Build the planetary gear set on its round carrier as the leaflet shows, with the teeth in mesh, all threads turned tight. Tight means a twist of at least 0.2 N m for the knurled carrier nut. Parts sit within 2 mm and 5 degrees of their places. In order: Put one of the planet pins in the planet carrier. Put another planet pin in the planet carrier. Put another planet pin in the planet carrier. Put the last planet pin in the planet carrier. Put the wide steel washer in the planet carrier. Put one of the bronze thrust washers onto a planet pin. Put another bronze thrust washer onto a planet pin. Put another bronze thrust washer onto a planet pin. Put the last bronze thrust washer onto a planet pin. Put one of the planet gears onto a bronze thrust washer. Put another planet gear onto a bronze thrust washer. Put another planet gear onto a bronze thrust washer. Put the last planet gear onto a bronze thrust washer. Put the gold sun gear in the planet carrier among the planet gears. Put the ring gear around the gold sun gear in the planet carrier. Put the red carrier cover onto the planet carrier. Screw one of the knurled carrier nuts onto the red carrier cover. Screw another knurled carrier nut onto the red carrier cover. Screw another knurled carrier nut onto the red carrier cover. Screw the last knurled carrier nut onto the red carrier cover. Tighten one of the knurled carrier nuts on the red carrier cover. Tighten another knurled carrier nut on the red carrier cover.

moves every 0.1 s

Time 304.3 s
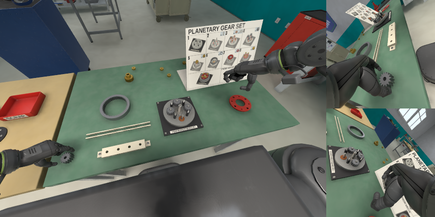C558 R569580327500600500426500567026t514513590i513566592m505537562r492534555l482533549e629552254 L407617270500600500432500427034t513493605i512429605m505463563r492466555l482468550e389564182 E487557

L500511499
hold
hold
Lt500497500i500503500
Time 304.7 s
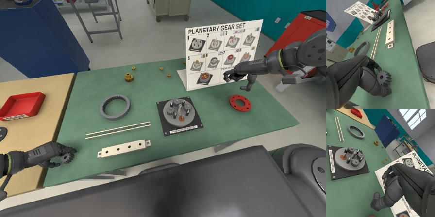C558 R569580327500600500426500567026t514513590i513566592m505537562r492534555l482533549e629552254 L407620270500600500432500427034t513493605i512429605m505463563r492466555l482468550e388564182 E487557

Lt500495500i500506500
Lt500495500
Lt500495500i500505500
Lt500496500i500505500
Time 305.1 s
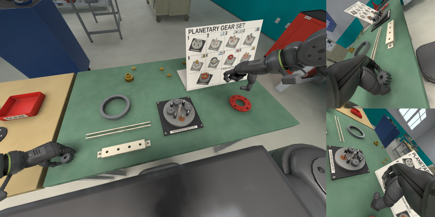C558 R569580327500600500426500567026t514513590i513566592m505537562r492534555l482533549e629552254 L407620270500600500432500427026t513487605i512435605m505463563r492466555l482468550e388564182 E487557

Lt500496500i500505500
Lt500496500i500505500
Lt500496500i500505500
Lt500499500i500501500
Lt500490498i501510498m500500498r500500499
Lt501481495i502519495m500500497r500500498l500500498
Lt502475492i503524492l501500498
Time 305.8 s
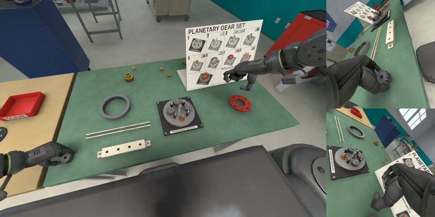C558 R569580327500600500426500567026t514513590i513566592m505537562r492534555l482533549e629552254 L407620270500600500432500427018t513482604i512440605m505463560r492466554l482468549e389564182 E487557

Lt501485496i502515496m500500497r500500498
Lt501490498i502511498r500500498l501499498
Lm500500497r500500498
Lr500500498l500500498
Lm500500497r500500498l500500498
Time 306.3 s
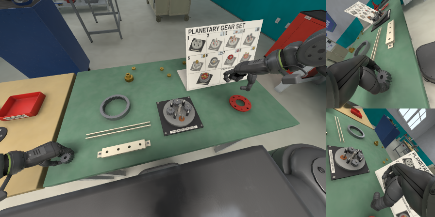C558 R569580327500600500426500567026t514513590i513566592m505537562r492534555l482533549e629552254 L407620270500600500432500427018t513482604i513440605m505463557r492466551l483467546e389564182 E487557

hold
L500498500t501489498m500500498r500500498l500500498
L500490500m501500498r500500498l500499498
L500480500e502502498
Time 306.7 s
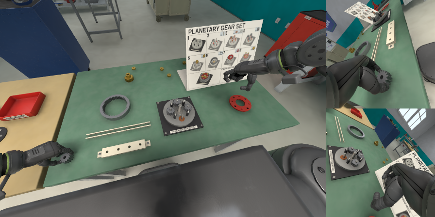C558 R569580327500600500426500567026t514513590i513566592m505537562r492534555l482533549e629552254 L407618270500600500432500427018t513482604i513441605m505463554r492466549l482467544e389564182 E487557

L501468501e502503498
L504459503500502500500m500499499r499499499l500499500e498501503
L513453511500505500500t501485497i502514496e489499514
L524453520500508500500t501482496i502517495l500499500
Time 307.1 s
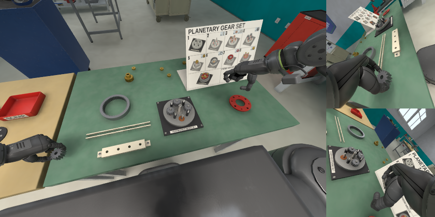C558 R569580327500600500426500567026t514513590i513566592m505537562r492534555l482533549e629552254 L409604273499600501429500429018t513482604i513441605m506462553r491465548l482465543e388564183 E487557

L536462530500511500500t502480494i503520493r500499499
L545475536500514499500t502477493i503522492
L551487539500514499500t503474492i504524491
L554495539500513499500t503473491i504525490
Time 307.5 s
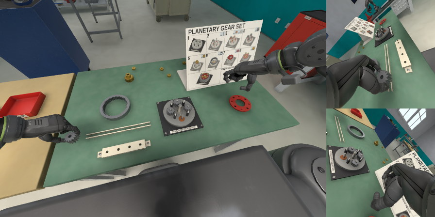C558 R569580327500600500426500567026t514513590i513566592m505537562r492534555l482533549e629552254 L425596285499600500419499441017t513482604i515441605m506462553r492464547l482465543e377558202 E487557

L556499537500510499500i503525490
L558500534501507499500i499525490
L560499531t507472490i496527488
L562499528501500499500e507481579
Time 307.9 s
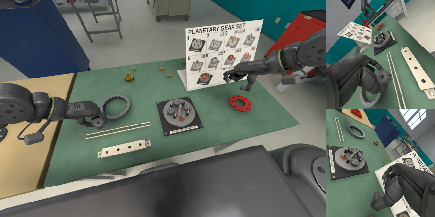C558 R569580327500600500426500567026t514513590i513566592m505537562r492534555l482533549e629552254 L445595297499600499415499448016t511481604i515442605m506462553r492464547l482465543e373551230 E487557

L564499524501497499500t509471489i499528488e515479578
L564500521501494499500t506470489i505527490
L565500517501491499500
L566499514501488499500
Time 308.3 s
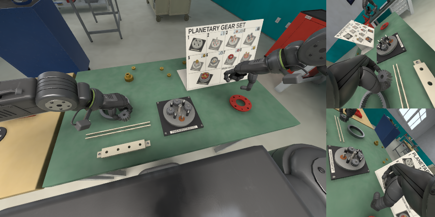C558 R569579327500600500426500567026t514513590i513566592m505537562r492534555l482533549e629552254 L468595305499600499419499442016t517481604i512442605m506462553r492464547l482465543e379543258 E487557

L567499511501486499500t500471490i505528489
L568499509502484499500
L568499507502483499500e563492565
L568499506502482499500e570495559
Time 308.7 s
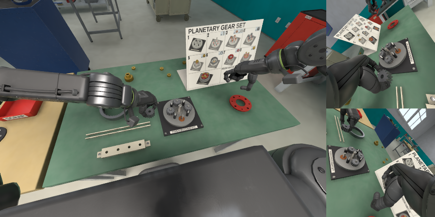C558 R569580327500600500426500567026t514513590i513566592m505537562r492534555l482533549e629552253 L491595308499600499431499427016t516480604i514441605m506462553r492464547l482465543e398540283 E487557

L568499505501481499500e576495551
L567500505501481499500e580496542
L565502504501482499500e582486530
L559506503501484499500e579480518
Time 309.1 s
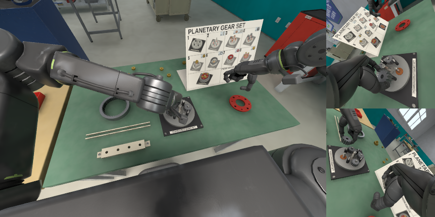C558 R568580327500600500426500567026t514513590i513566592m505537562r492534555l482533549e629552253 L515596310499600499449499414016t515480604i514441605m506462553r492464547l482465543e425537299 E487557

L541513502501488499500e558484509
L522518501t500471489i503529488e536494504
L507515501501497499500
hold
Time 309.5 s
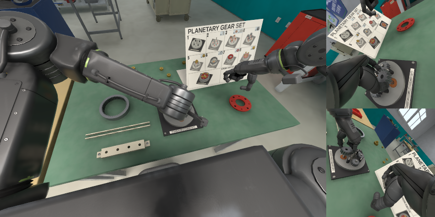C558 R568580327500600500426500567026t514513590i513566592m505537562r492534555l482533549e628552253 L523601311500600499456499410016t513480604i515441605m506462553r492464547l482465543e441533301 E487557

hold
Lt505472490
hold
L499499499501499500500
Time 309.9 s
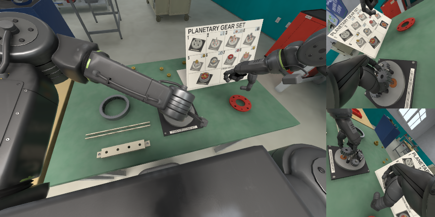C558 R568580327500600500426500567026t514513590i513566592m505537562r492534555l482533549e628552253 L523601311500600500456500410016t513480604i516441605m506462553r492464547l482465543e441533301 E487557

L498500498502494500500e503509503
L498501498504489500500e507516505
L498503497503490500500e507519505
L499504498e503518504
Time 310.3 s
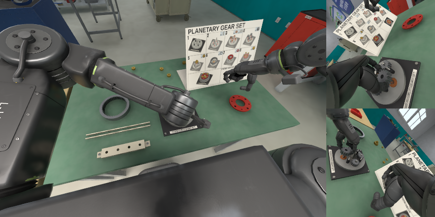C558 R568580327500600500426500567026t514513590i513566592m505537562r492534555l482533549e628552253 L522603311500600503466503406016t513480604i516441605m506462553r492464547l482465543e442538303 E487557

L499505498e500517503
L499506499t505471490e501516502
L499506499e499512502
L499506499
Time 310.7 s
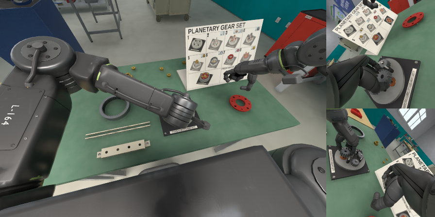C558 R568580327500600500426500567026t514513590i513566592m505537562r492534555l482533549e628552253 L522605311500600503466503406016t514480605i516441605m506462553r492464547l482465543e442543304 E487557

L499506499
L499507499
L500506499
L500506499e501511501
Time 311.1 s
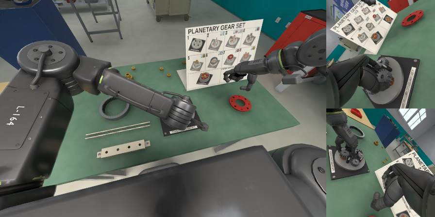C558 R568580327500600500426500567026t514513590i513566592m505537562r492534555l482533549e628552253 L522607311499600503466503406016t514481605i515441605m506462553r492464547l482465543e442545304 E487557

L500506499e501514501
L499506499e499514501
hold
Lt505471489i502529488
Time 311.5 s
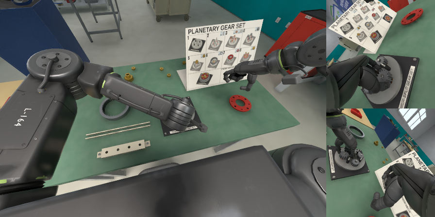C558 R568580327500600500426500567026t514513590i513566592m505537562r492534555l482533549e629552253 L522609311499600503466503406016t515481605i515442605m506462553r492464547l482465543e442549304 E487557

hold
hold
hold
Lt500470489i505527489
